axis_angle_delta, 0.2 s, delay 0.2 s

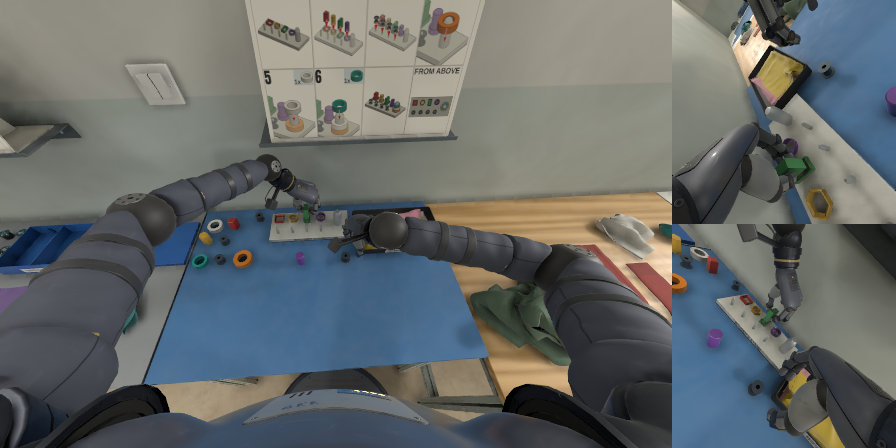R 473 -51 118, 0 0 -100, 95 33 0, 50, tips 15 15 124, 24 79 125, 6 79 126, -10 40 66, -22 39 60. L 651 102 64, 20 10 -98, -1 100 10, 11, tips 16 -31 124, 24 -58 125, 7 -57 125, -10 -43 56, -22 -42 51. Base. Head 0 52. Camera 125 0 658, 62 0 -79, 0 -100 0

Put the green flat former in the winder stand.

right position: 0.0 0.0 0.0; gripper: 5.0; thumb: 0.0 0.0 0.0; index: 0.0 0.0 0.0; middle: 0.0 0.0 0.0; ring: 0.0 0.0 -0.1; little: 0.0 0.0 -0.1
left position: 0.0 0.1 -0.6; rotation: 0.36 0.04 0.93 1.3; gripper: 0.0; thumb: 0.1 -1.7 -0.5; index: -0.2 0.8 -0.3; middle: -0.1 1.0 -0.5; ring: 0.0 0.1 0.0; little: 0.0 0.0 0.0
base: 0.0 0.0 0.0
head: 0.1 0.0
